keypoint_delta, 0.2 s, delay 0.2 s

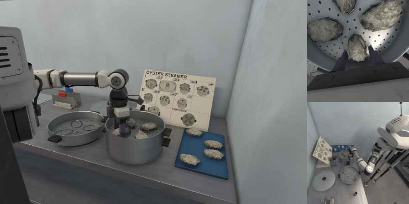R -118 392 638, 0 100 0, 48 0 -88, 62. Base. Camera 483, 2 37 93, 100 -6 0

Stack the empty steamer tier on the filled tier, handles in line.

R466438507502499504515500512 B500500500
